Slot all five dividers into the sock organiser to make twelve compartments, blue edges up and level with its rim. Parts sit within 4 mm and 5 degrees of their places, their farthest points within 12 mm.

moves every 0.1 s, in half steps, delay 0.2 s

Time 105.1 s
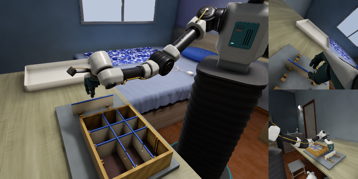C528 R454597414497600506450493586016t515531624i524562625m506562625r490541566l479539559e536561433

R502514501
R503532499
R504546499
R504542501
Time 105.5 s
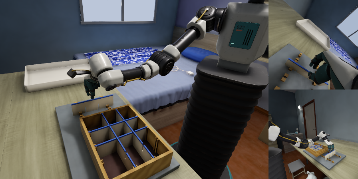C528 R454599414497600506450493586016t515531624i524562625m506562625r490541566l479539559e536561433

R504528501
R504512501
R504502501
hold
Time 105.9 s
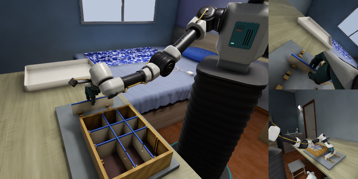C528 R454608414497600506450493586016t515531624i524562625m506562625r490541566l479539559e538562433

hold
Rt500504500i500496500m500495500
hold
Ri499495500m500495500
Rt499503500i499495500m500494500
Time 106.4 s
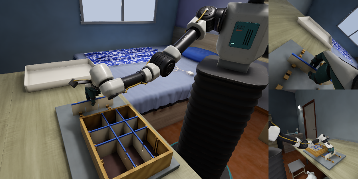C528 R454608414497600506450493586013t516533624i524560625m506560626r490541566l479539559e538562433

Rt499503500i500495500m500495500
Rt500503500i500495500m500494499
Rt500504500i500495500
Rt500503499i499499499m500498499
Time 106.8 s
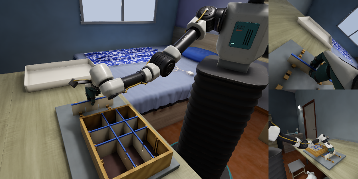C528 R454608414497600506450493586002t515536624i524554625m506553626r490541566l479539559e538562433

Rt501509497i499497498m500496498r500500498l500500498
Rt502515494i498494497m499493496r500500497
R502494501t502516494m499492496l500500497
R502484501i498492497m499491495r500500497
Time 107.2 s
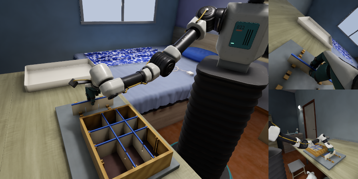C528 R454608414497600506450493586000t515538624i523553625m506553625r490541564l479539558e538562433

R504468501r500500497l501501498
R504446501l501501498
R503430503i499493497m500492496r500500497l501501498
R502418501
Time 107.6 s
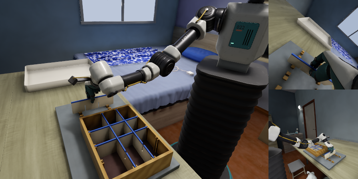C528 R454603414497600506450493586000t515538624i523553625m506552625r490540561l479540555e537562433

R502420501r500501497l500500498
R503434499
R504456501t501515494r499501498l500500498
R504476501
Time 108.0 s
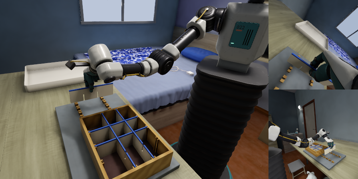C528 R454587414496600506450493586000t515538624i524552625m506552625r491541558l479541553e535559432

hold
Rr500501499l500501499
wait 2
R505494498500496500500
R509494493500490500500
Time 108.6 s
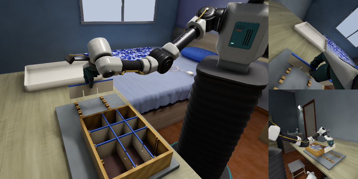C528 R454585414497600506450493586000t515538624i524552625m506552625r490542556l478542551e535558432

R514494486500482500500
R521494478500472500500
R528494468500458500500
R534494459500446500500
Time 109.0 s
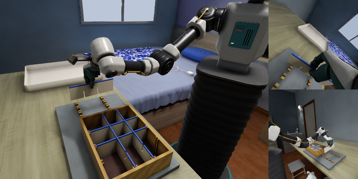C528 R456585412496600506442493581000t515539624i524552625m506552625r490542556l478542551e536560433

R541496451500436500500
R545496444500428500500
R547496440500422500500
R550496435500418500500
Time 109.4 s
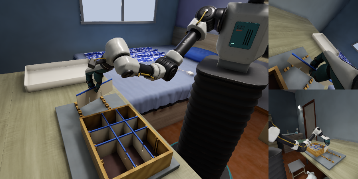C528 R464584401494600504411493545000t515539624i524552625m506552625r490542556l478542551e545571436

R550496435500416500500
R551496433498414499500
R550496435498414499500
R551496433500414500500
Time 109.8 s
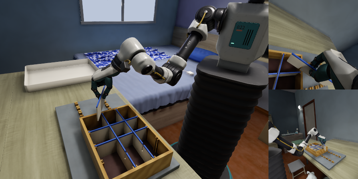C528 R474584387493600500401493485000t515539624i524552625m506552625r490542556l478542551e551578439

R551496433500414500500
R551496433500414500500
R551496433498414499500
R551496433498414499500
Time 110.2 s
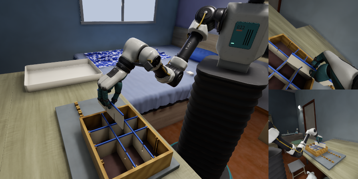C528 R484584372494600496430493429000t515539624i524552625m506552625r490542556l478542551e552579439

R551496433500412500500
R549496434501416498500
R548496436501420498500
R544496441498424499500
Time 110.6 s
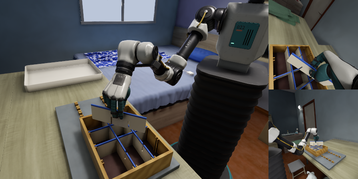C528 R495584358498600494484494401000t515539624i524552625m506552625r490542556l478542551e549573434

R539498448498432499500
R534500457500442500500
R529504466500454500500
R522506474500466500500
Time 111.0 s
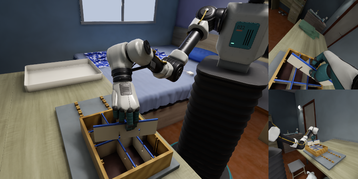C528 R502585348501600493529493404000t515539624i524552625m506552625r490542556l478542551e546565426

R516506484500478500500
R510502491500488500500
hold
hold
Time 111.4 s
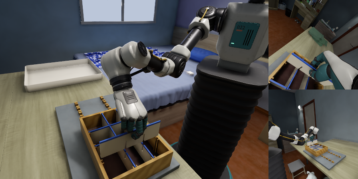C528 R506587343502600494550494414000t515539624i524552625m506552625r490542556l478542551e546557419

hold
R504502501497500501500
R504508501
R504512501498500499500
R504510501
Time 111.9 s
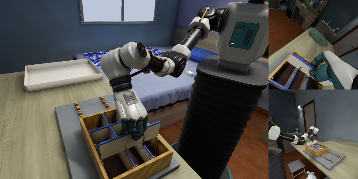C528 R506588342502600493551493414000t515539624i524552625m506552625r490542556l478542551e546557419

R504510501
R504508501
R504504501
hold
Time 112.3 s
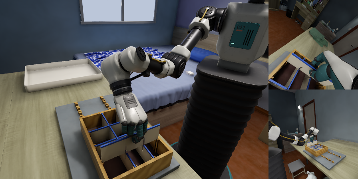C528 R506591342503600492551492414000t515539623i524552625m506552625r490542556l478542551e546558419

hold
R502504501t502524490i497490496m499487493r500501500
R502506501t504532484i496486493m498483490
R504514501i496485493
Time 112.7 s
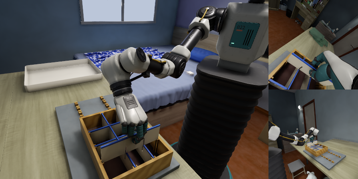C528 R506591342503600492551492414000t515539623i524552625m507552625r490542556l478542551e546558419

R504524501t504532483m496482489
R503536503i499484492
R499544504t505531484i500482492m498482489
R501550504
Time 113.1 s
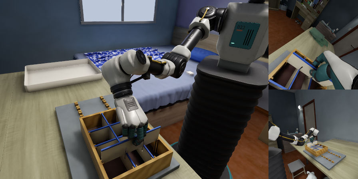C528 R506593342502600492551492414000t514540623i519553625m506552625r490543556l478542551e546558419

R501558504502500501500
R503560503
R504552501
R505552504
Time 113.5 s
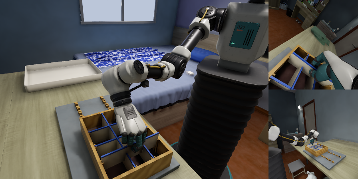C528 R506601342502600491551491414000t515540623i523552625m507552625r490543556l478542551e547559420

R504544501
R504534501
R506526502
hold
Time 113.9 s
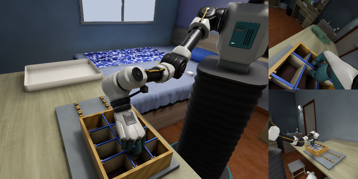C528 R506606342502600491551491414000t515540623i523552625m507552625r490543556l478542551e547559419

hold
R506530502
R506534502
R506536502
R504532501
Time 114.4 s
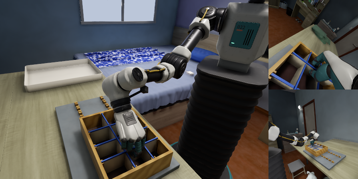C528 R506606342502600491551492414000t515539623i523552625m507552625r490543556l478542551e547559419

R503532503
hold
hold
R504520501t502517494i498492497m499491496
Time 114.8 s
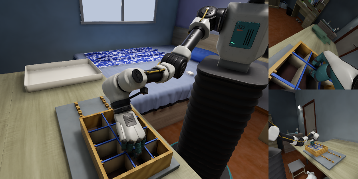C528 R506607342501600491551491414000t515539623i523552625m507552625r490543556l478542551e547559419

R506508502t499500500i500499500m500499500
R504502501t500498500i500502500m500502500
R504496501t500496500i500504500m500504500
R505488504t500491500i500512501m500512500r500499502l500499501
R505476504t500490500i500512500m500511500r500498504l500498504
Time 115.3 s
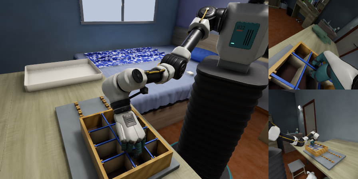C528 R506607342502600492551492414002t515537624i523553625m507553625r490543556l478542551e547560419

R503456503t500495500i500508500m500508500r500499503l500499503
R503436503r500499507l501499505
R509420510r500499505
R518412521t500501501i500499500r500499505l501499504
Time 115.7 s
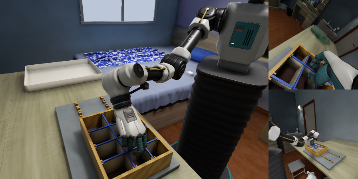C528 R506599342502600492551492414021t515529624i523565625m507564625r490541561l478540555e547560420

R526416535l500500502
R532424543l500500502
R535442546l500500501
R533458545
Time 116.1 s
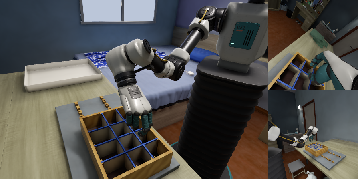C528 R510583348502600492551492414020t515529625i523564625m507565625r490540565l479539559e547562422

R525478536
R519492524
R513498511
R505498504
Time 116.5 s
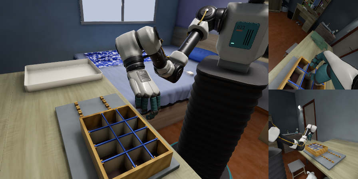C528 R516576356502600492551492414020t515530625i523564625m507565625r490540566l479539559e548569429

hold
hold
hold
hold
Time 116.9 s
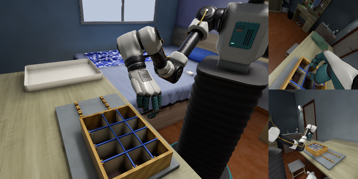C528 R516577357502600492551492414020t515530625i523564625m507565625r490540566l479539559e548569429

hold
hold
hold
hold
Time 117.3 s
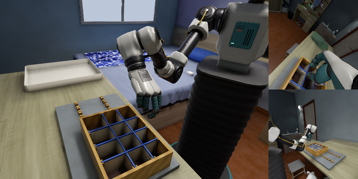C528 R516576357502600492551492414020t515530625i523564625m507565625r490540566l479539559e548569429

hold
hold
hold
hold
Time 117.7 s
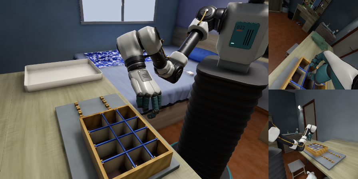C528 R516576357502600492551492414020t515530625i523564625m507565625r490540566l479539559e548569429

done
